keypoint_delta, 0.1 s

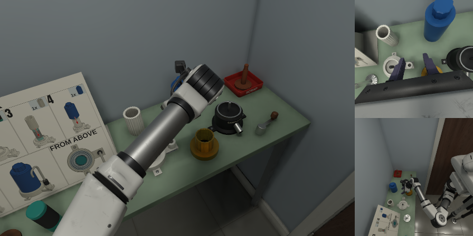R -36 458 446, -29 82 49, 86 -1 52, 47. Camera 601, -5 73 68, 100 7 0

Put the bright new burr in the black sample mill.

R459504464492501483484503495
